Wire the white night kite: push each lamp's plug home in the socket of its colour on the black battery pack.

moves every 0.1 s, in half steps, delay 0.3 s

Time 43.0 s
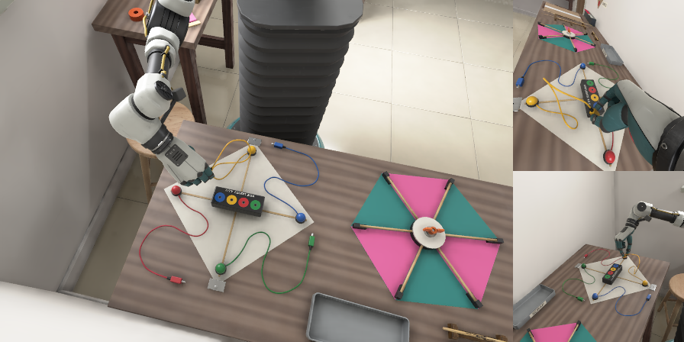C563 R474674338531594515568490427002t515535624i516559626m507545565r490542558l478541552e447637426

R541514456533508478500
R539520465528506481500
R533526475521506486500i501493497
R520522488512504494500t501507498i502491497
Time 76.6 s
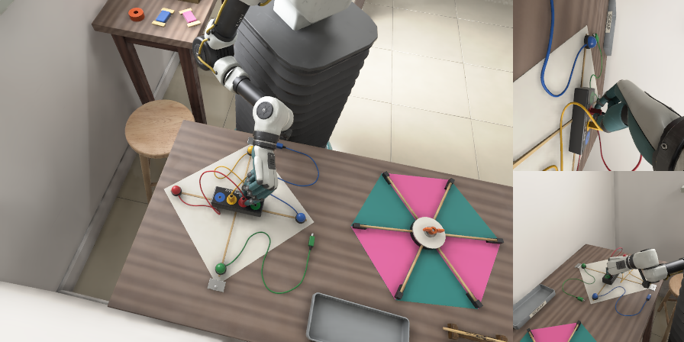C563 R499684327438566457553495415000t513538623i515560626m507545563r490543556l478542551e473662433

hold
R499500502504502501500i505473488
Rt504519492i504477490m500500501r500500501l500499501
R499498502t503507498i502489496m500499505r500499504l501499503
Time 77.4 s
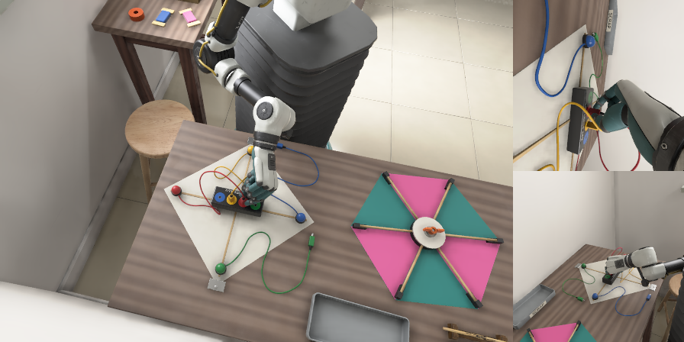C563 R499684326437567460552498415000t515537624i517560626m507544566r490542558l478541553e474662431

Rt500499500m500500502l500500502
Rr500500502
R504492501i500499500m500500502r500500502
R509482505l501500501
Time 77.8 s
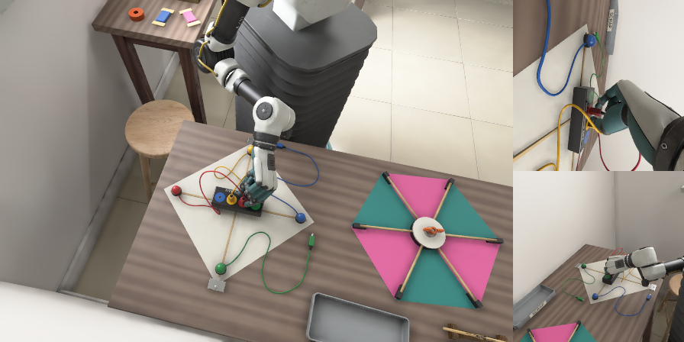C563 R498684327437567460552498415009t515530624i515564626m507544572r490541563l478540557e474662431

R519472508507498495500m500499501r500499501
R532466508519498489500
R543470507527492486500l500500501
R550480505534488484500
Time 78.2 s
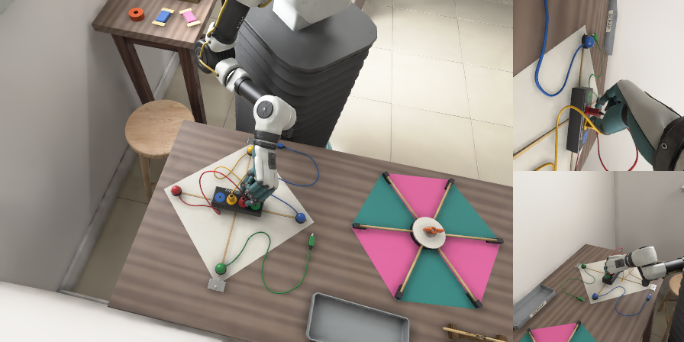C563 R499683327437567460552498415008t515530624i515563626m507544574r490541566l479539559e474663432

R553490502535484485500t500495500i500505499
R558490495535484485500
R563492489535484485500i500504500
R569492479535484485500t500499500
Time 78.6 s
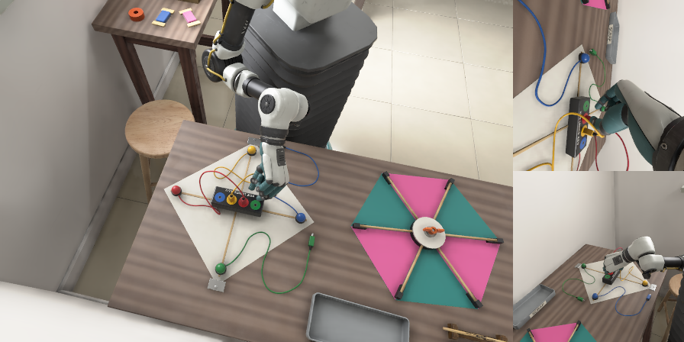C563 R507679328446579470557507418008t515530624i515563626m506543574r490540566l479539559e480666426

R571494470535486485500
R567494462537486483500
R561494459535486482500
R550496458535484482500
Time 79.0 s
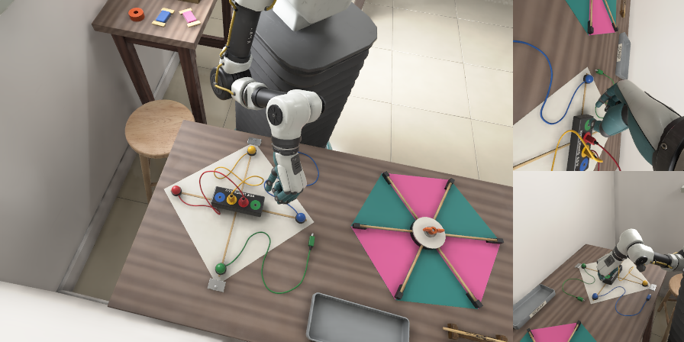C563 R519678326457589483567519428015t515526624i515568625m506543574r490540566l479539560e487668411

R541500459534484481500
R534502461534484481500
R530502460532486480500
R527504460532486477500
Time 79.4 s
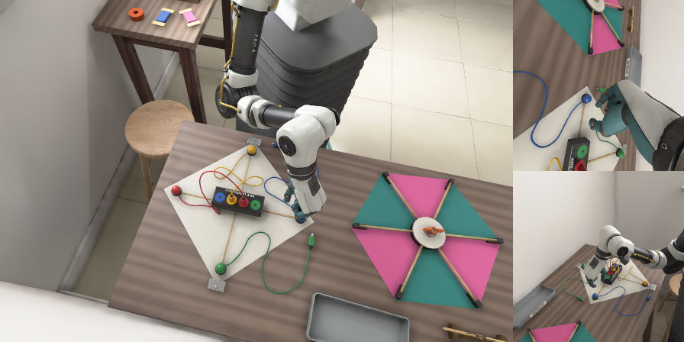C563 R530678319467594501576527440015t515526624i515568625m506543574r490540566l479539560e492665392

R523504462530486475500
R519506464530486473500
R515506466527488473500
R512508466527488473500
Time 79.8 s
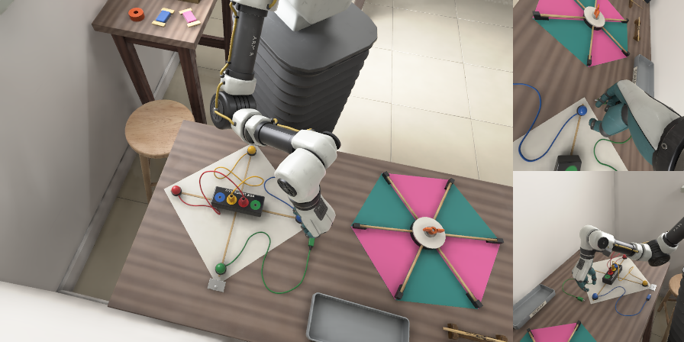C563 R536680312479596519584528454015t515526624i515568625m506543574r490540566l479540560e490658377

R509508466527488473500
R506510467528486471500
R505510468527488470500
R504512473525488472500
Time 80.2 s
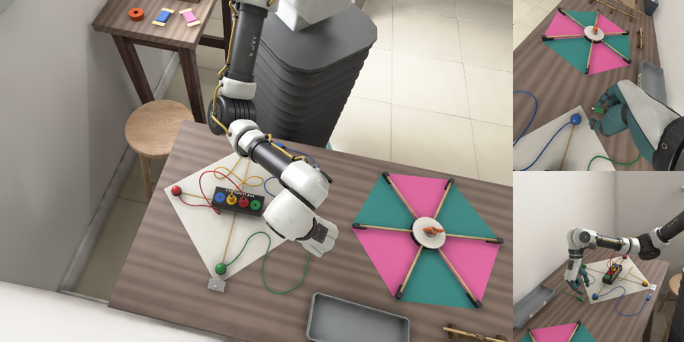C563 R539681305493593535592520466015t515526624i515568625m506543574r490540566l479540560e490652367

R502514481523490475500
R503518490518492478500
R503518497511496486500
R502514501505498494500
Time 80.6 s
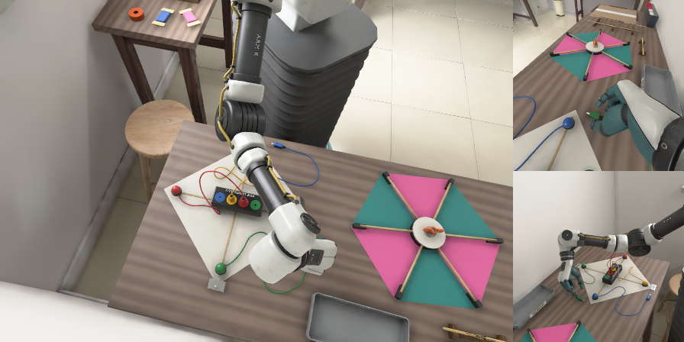C563 R540684300506586551597508476015t515526624i515568625m506543574r490540566l479540560e495644358

R502506504
hold
hold
hold
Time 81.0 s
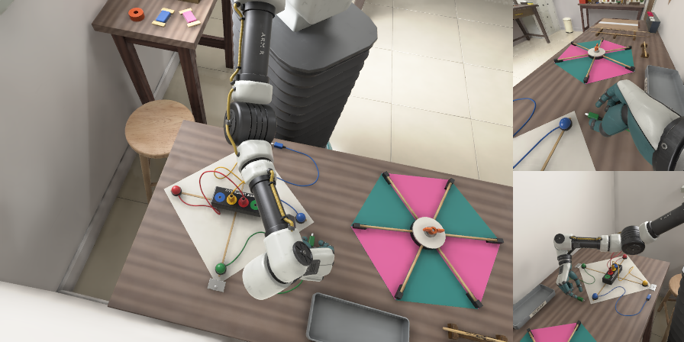C563 R541687299511581557598501479015t515526624i515568625m506543574r490540566l479540560e500639352

hold
hold
R498496506
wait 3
R500502503498500499500i500499500
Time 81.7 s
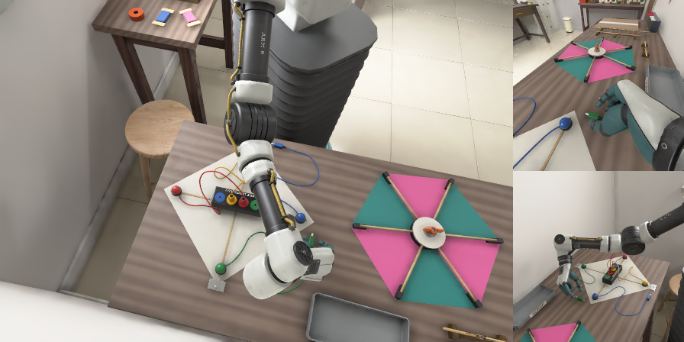C563 R541688299511581557598501479015t515526624i515568625m506543574r490540566l479540560e501639352

R502510504498502499500t501505499i501495499m500500499r500500499l500500499
R502516504497502497500t501500500i500499500m499500500r500501500l500499500
R502516504t500504499i500496499m500500499
R500514503498502499500t500508498i500492498m500500497r500500498l501500498
R502514504t500502500i500497500m500500501r500500501l501500500
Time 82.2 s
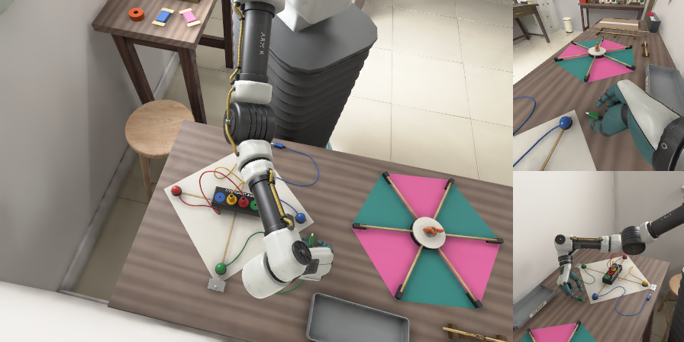C563 R540689299512581557598501479013t515527624i516566625m506543574r490540566l479540559e500640353

R502510504t500501501i500499501
R502506504t500499502i499505502m500500502r500500501l500500501
Rt500502501
Rt500504500i499503500
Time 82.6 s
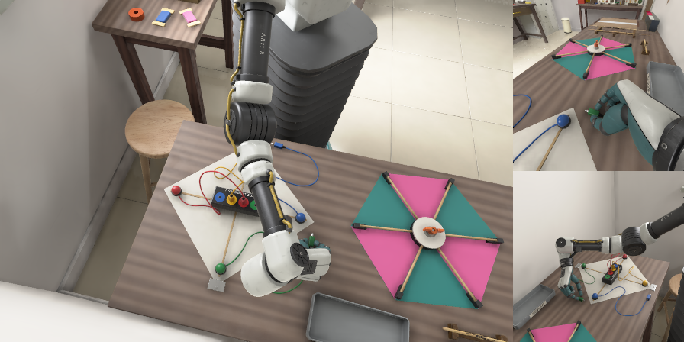C563 R541692299513582556597500477004t515533623i516560624m506543572r490540565l479539558e501640353

R499496504t500505500
Rt500505500
Rt499504500
R500496503t499505500
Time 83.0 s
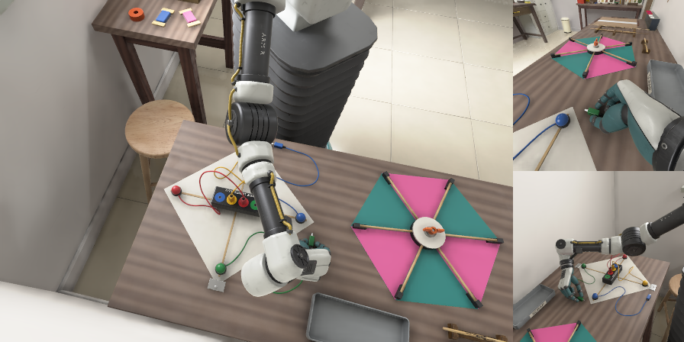C563 R541693299513582556597500477006t515533624i515564626m506543574r490540566l479539559e501640353

Rt499504500
Rt499505500
Rt500503499i501496499
R500492503497500500500t500507497i501490498m500500498r500500498l500500499
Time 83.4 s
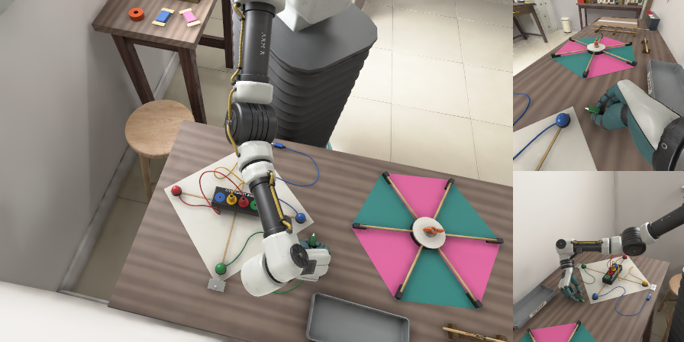C563 R541693299513582556597500477001t515538625i515565625m506543574r490540566l479539559e501640353

R500486503496500502500t501511495i502486496m500500497r500500497l501500497
R500474503491502508500t500508497i501491498m500500497r500500497
R502466504483504517500t500505498i501495499m500500497r500500497l501500497
R501460508476504524500m500500497r500500497
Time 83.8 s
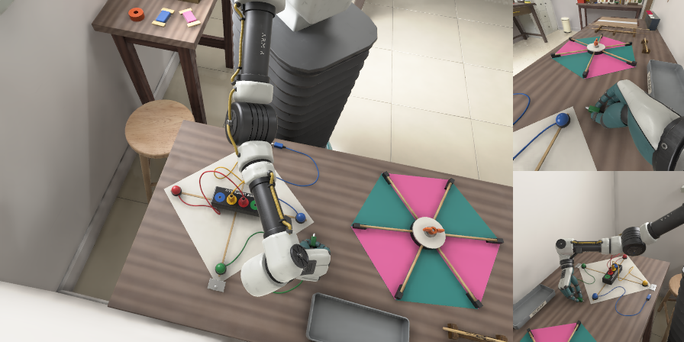C563 R541693299513582556597500477000t515540625i515564625m506543574r490540565l479539559e501640353

R503460513471504526500m500500497r500500497l500500498
R502460517469506526500t501507498i501493498m500500497l500501498
R501462518469506526500t501508497i501492497m500500497r500501497
R496464520467506525500t501510497i501490497m500500497l500501498
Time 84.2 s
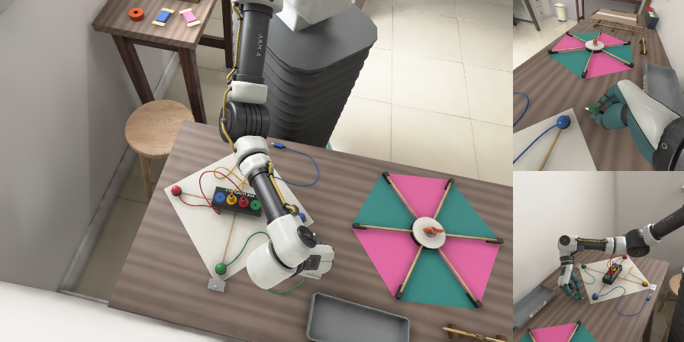C563 R540689299506588547597506476000t515540624i515564626m506544570r490540561l479539555e497645358

R494468521468506523500t501511496i501490497m500500497
R491470524467508522500t502512496i502488497r499501498l500501498
R487472526465508521500m500501498
R483474527464508519500l500501499
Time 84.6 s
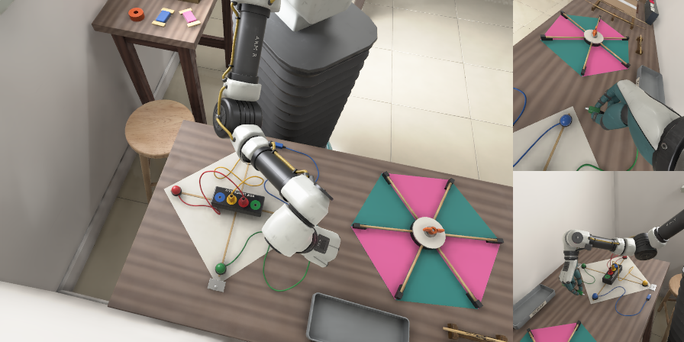C563 R540682301492595529594517469000t515540624i515563625m507544566r491541558l479540553e493650365

R479476529463508517500m500501499r500501499
R476480530463508514500
R472484531463508514500
R469486532462508513500
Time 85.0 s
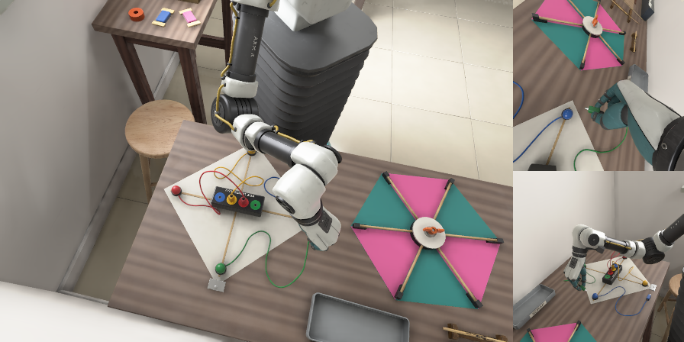C563 R537678304480598508589522460000t516540624i516563625m507544563r490542557l478541551e491656373

R468488533462510513500
R465490534460510511500
R462494534461510510500
R460498534461508510500
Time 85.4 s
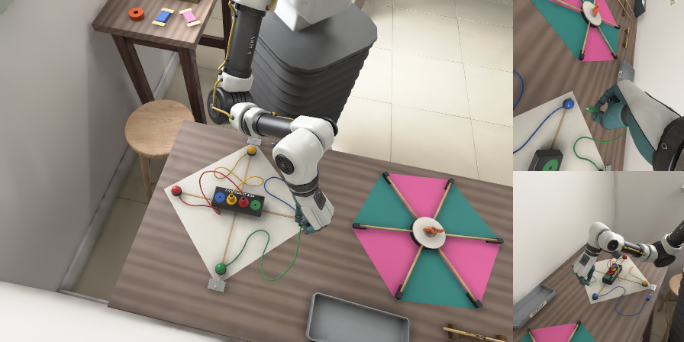C563 R531675309471595486585518451000t516540624i516563625m507545563r490542556l478541551e487661384

R458500536460508509500
R455502536461508510500
R450506537460510511500
R445508536463512514500
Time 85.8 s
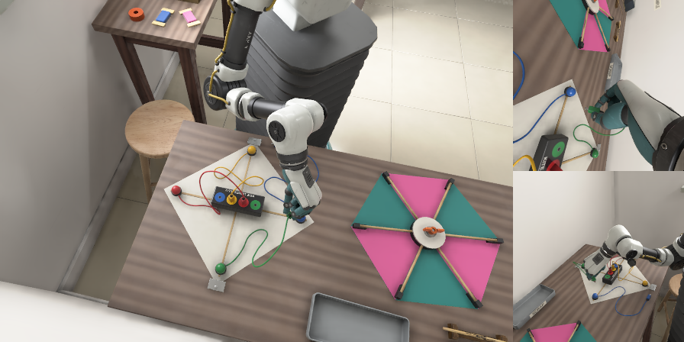C563 R524674314464586465581510442000t516540624i516563625m507545563r490542556l478541551e483665401

R441512537465512518500
R448514535472512519500
R460522530478508518500
R475522521484506513500t502509497i501490497r500501500
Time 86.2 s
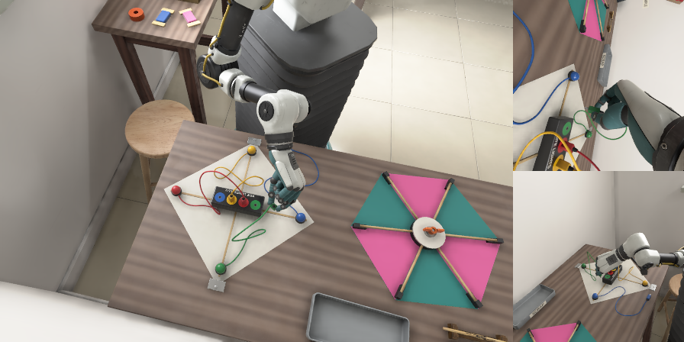C563 R515674320456573447576500436000t516540624i516563625m507545563r490542556l478541551e477665421

R488520511t501505498i500494498
R496510505t501504499i500495499m500500501r500500501l500500501
R502504501499500502500t499505498m500500502
Rr500499502
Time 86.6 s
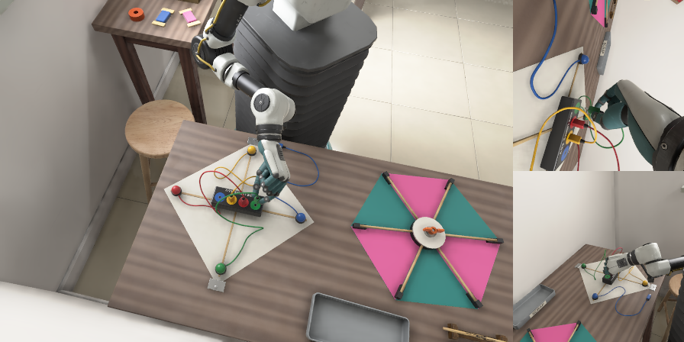C563 R506677325446559440573498432000t516540624i516563625m507545563r490543556l478541551e472661435

Rl501499501
hold
hold
hold
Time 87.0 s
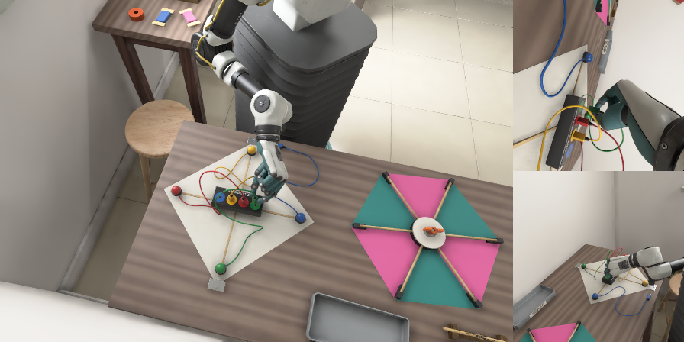C563 R505679326444557439572497431000t515540624i515564626m507545565r490542557l478541552e472660437

R503498497
hold
R504498498
hold
hold
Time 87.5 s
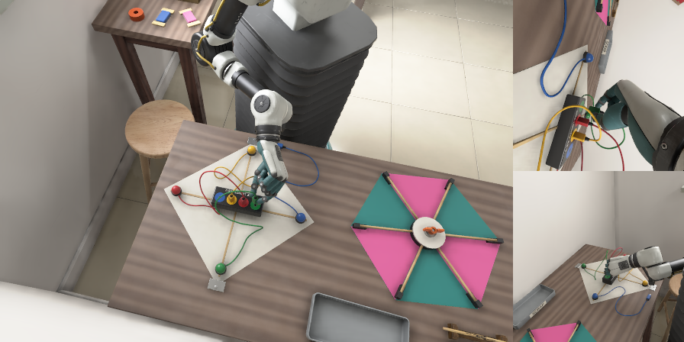C563 R505679326444557439573497431000t515540624i515564626m507545565r490542558l479540553e472660437

hold
R503498500
R503500500501500498500
R504504498
R504508498
R503510500
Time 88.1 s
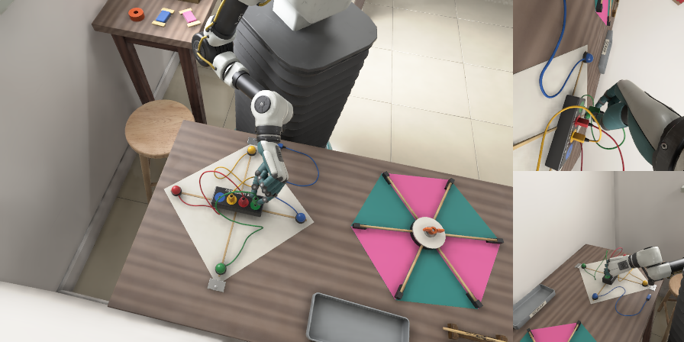C563 R505679326444557439573497431000t515540624i515564626m507545565r490542558l479540553e473661436

R503510500
R502508501
R502510501
R500510503
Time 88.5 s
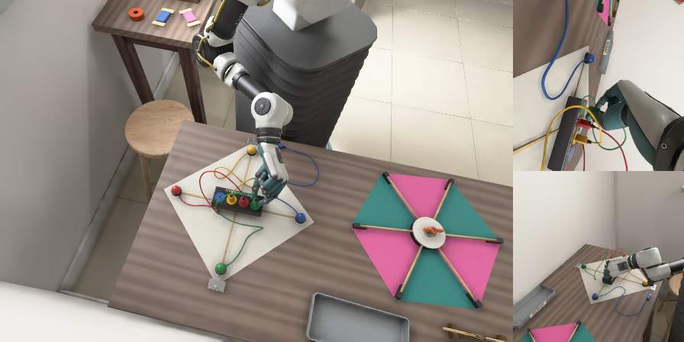C563 R506681325445558440573497431000t515540624i515564626m507545565r490542558l479540553e473661436

R500512503
R499512502t501507499i501493498
R499514502t502508498i502491497r500500499l500501500
R499516502t503509497i502490497m500500499r500501498l500501499
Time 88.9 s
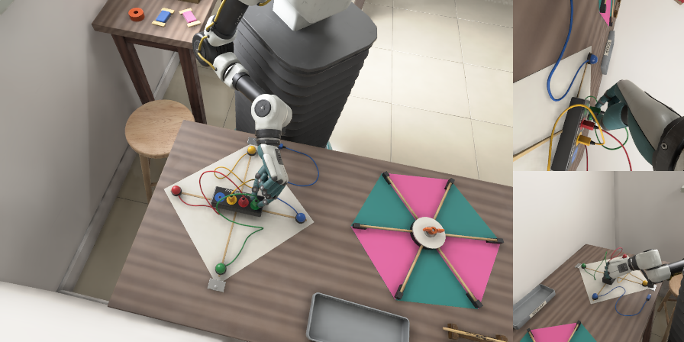C563 R506683325445557439573497431000t514540624i515564626m507545565r490542558l479540553e473661437

R500496500t503511496i502487496
Rm500500498
Rl500500499
Ri502488497
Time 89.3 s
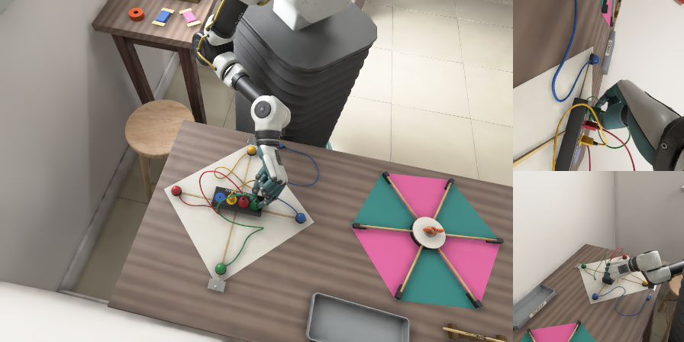C563 R506684326445557439573497431000t513541624i515564625m507545565r490542558l478541552e473660437

hold
hold
R502498501t501508498i501491498
R500502503t501509497i501490497
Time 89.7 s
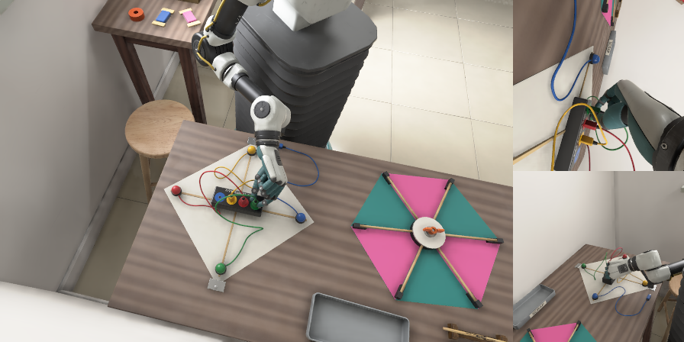C563 R505684325445558440573497431000t515540624i516563625m507545563r490543556l478541551e473661437

R497506503t501508497i501491497r499501499
R496510505t501506498i501493498m500500501r499500500
R496512505t501506498r500500501l501500501
R496516505t501508498i501491498
R495518503t502509497i502489497
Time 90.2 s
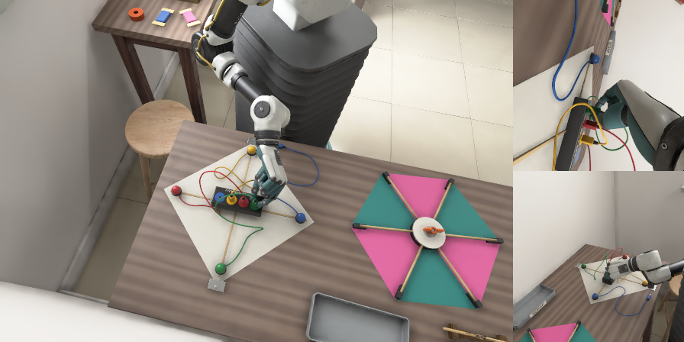C563 R505684326445557439573497431000t515540624i515564625m507545563r490543556l478541551e472660437

R493520505t503509497i502487497r500500499
R501498498500500500500t504510497i503485496m500500499l500500499
R501496498503500500500t504510497
hold
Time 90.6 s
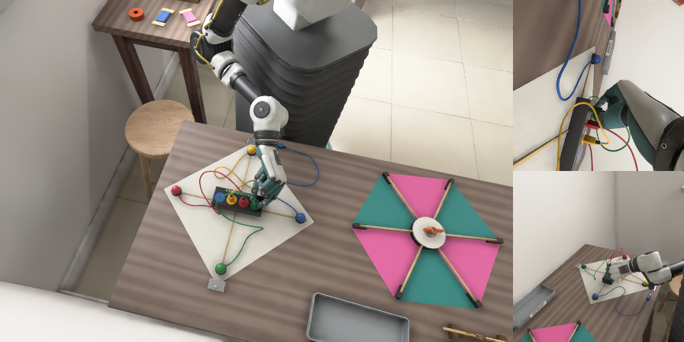C563 R505685326445557439573496432000t512543623i515566626m507545564r490543557l479541552e471660438

hold
hold
hold
R500500500502502501500
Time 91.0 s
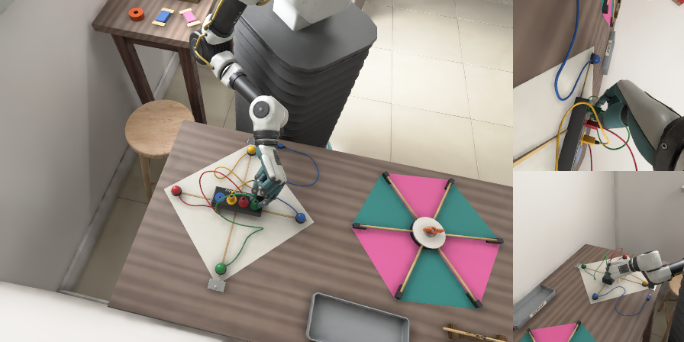C563 R505685326446557439573496432000t514542624i516565626m507545563r490543556l478541551e471660437

R500498500t502506498i501488497m500500502r500500501l500500501
Rt502496499i500493498m500499507r500499504l500499503
R500498500t501489500i499497499r500499506l501498507
R500496500t501489501i500498500m499499505r500499504l500499505
R500494503t500491501i500498500
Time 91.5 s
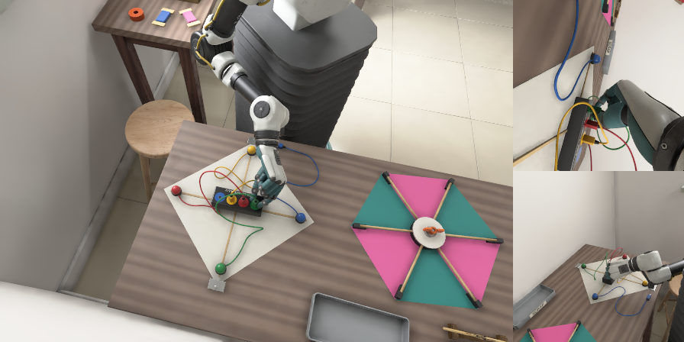C563 R505684326445558439572497431000t514542624i516565626m507545564r490543557l478541551e472660437

R503486505t500496501m500500502r500500502l500500502
R508474506t500499500m500500502
R510444500497504500500i500496499m500500502
R508418491496508499500m500500502r500500502l501500501
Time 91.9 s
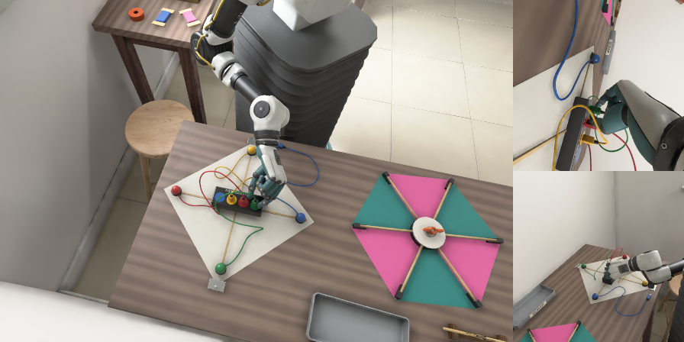C563 R505684326445558440572497431009t515530624i515566626m506543570r490541562l478540557e472660437

R497400475495514496500m500500502
R487400462497518497500t500496500i500505500m500500502r500499501
R475412449500524497500m500501502r500499501
R467432448503528497500t500496500
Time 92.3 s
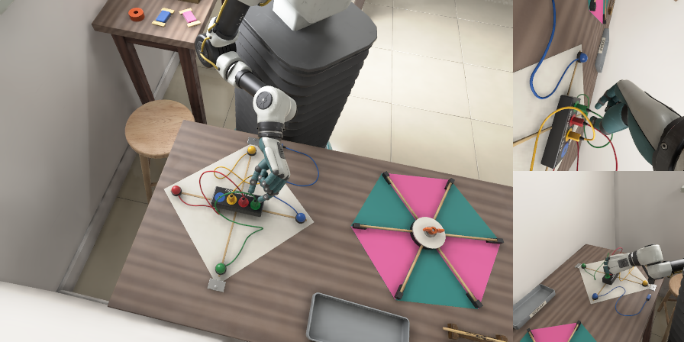C563 R506674325443557440570495429007t515530624i515562625m506543572r490541564l479539559e475662437

R470454460503524497500
R480474476503516497500
R492488494
hold
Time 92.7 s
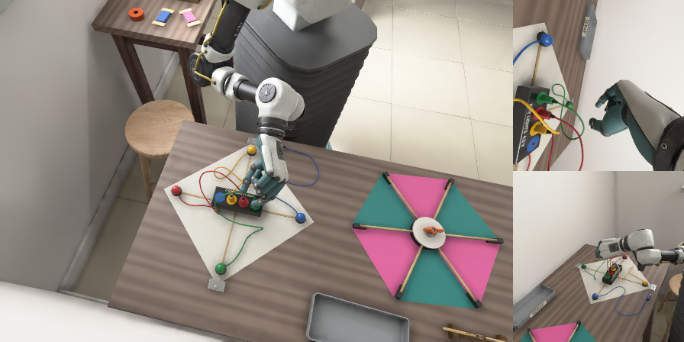C563 R500659317437559450559494419014t515526624i515567625m506544575r490540565l479540559e472663418

hold
hold
R503498500
B500502498
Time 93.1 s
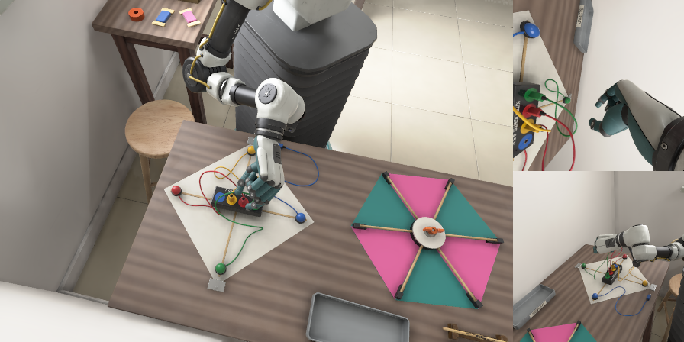C563 R498657315435560453555494417015t515526624i515567625m506544575r490540566l479540559e469661410

B501509493
B502519486
B504530478
B505540469
B507549462
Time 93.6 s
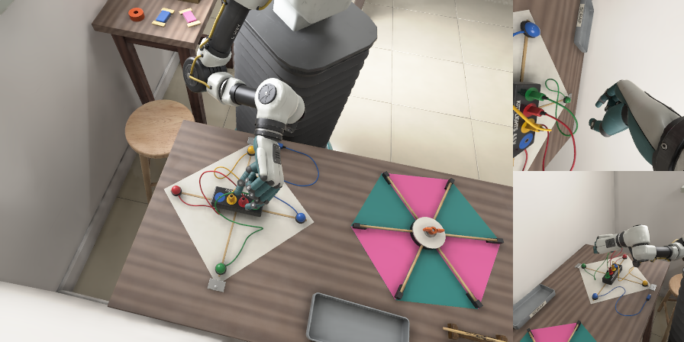C563 R498657315435560453554494416015t515526624i515567625m506544575r490540566l479540559e470661412

B508556457
B509563453
B509567449
B510570446
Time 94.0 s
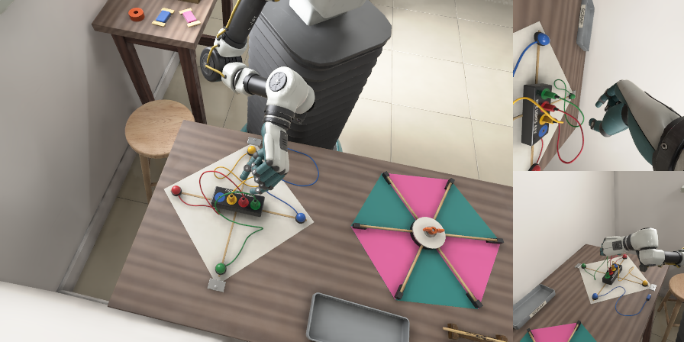C563 R502657326431560459547494412015t515526624i515567625m506544575r490540566l479540559e482662424

B511571444
B512572444
B511570446
B510568448
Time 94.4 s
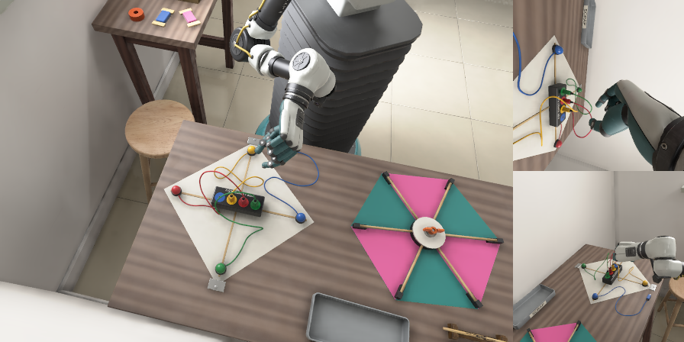C563 R510657344426560469535494406015t515526624i515567625m506544575r490540566l479540559e503661443

B509563452
B508557456
B507548462
B505540468
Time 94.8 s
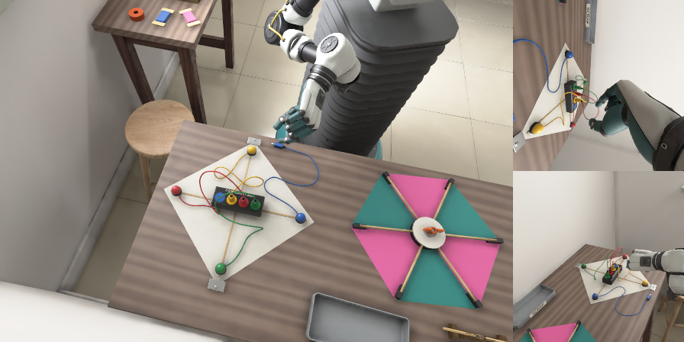C563 R521657360422560481520494402015t515526624i515567625m506544575r490540566l479540559e529661460

B504532476
B502521484
B501511492
hold
